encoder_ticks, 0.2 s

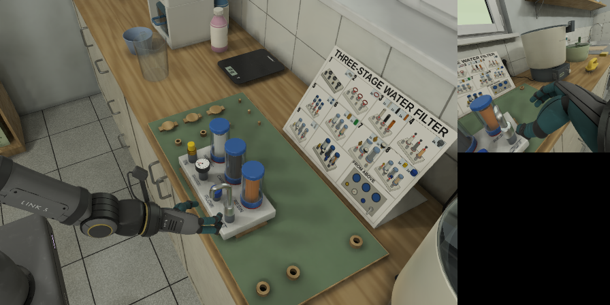R joints 10 -1 -4 141 1 -22 67, 500 -74 181, 71 40 -57, 48 -88 -1, 46, tips 13 10 104, 17 68 106, 3 69 106. Torso joints 573. Base. Camera 340 -490 822, 32 61 -72, 89 -46 -1
2160,2039,2008,3650,2058,1796,2810,46,13,10,104,17,68,106,3,69,106,573,0,0,2048

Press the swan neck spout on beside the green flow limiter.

2164,2002,2001,3652,2034,1832,2824,46,13,10,104,17,68,106,3,69,106,573,0,0,2048
